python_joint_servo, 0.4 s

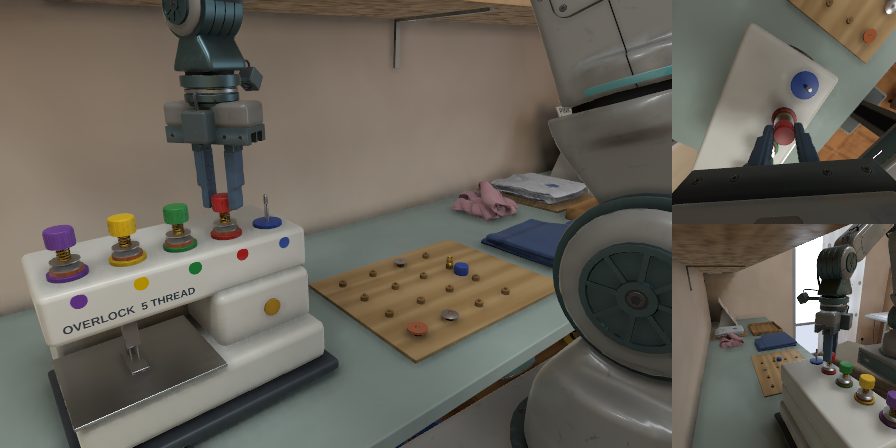R joints -6 19 15 105 -5 57 -106, 506 145 255, 0 0 -100, -78 -63 0, 27. Torso joints 537. Base. Camera -44 329 418, 79 -51 -34, -55 -83 -2
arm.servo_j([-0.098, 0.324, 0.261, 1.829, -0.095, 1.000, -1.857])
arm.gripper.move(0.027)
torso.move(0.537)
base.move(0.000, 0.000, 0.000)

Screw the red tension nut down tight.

arm.servo_j([-0.183, 0.318, 0.158, 1.830, -0.057, 0.997, -1.295])
arm.gripper.move(0.018)
